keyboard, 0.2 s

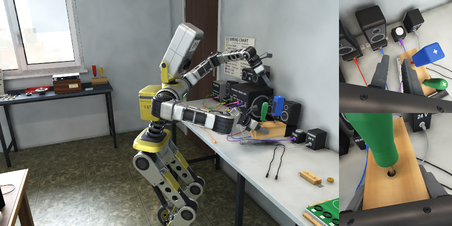R 495 587 1368, 81 53 25, 29 0 -96, 70. L 558 357 1495, 55 82 -16, -28 0 -96, 23. Base. Camera 698, -1 33 95, 100 4 0

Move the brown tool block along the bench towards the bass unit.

R> a3 f1 w40 q1 x10
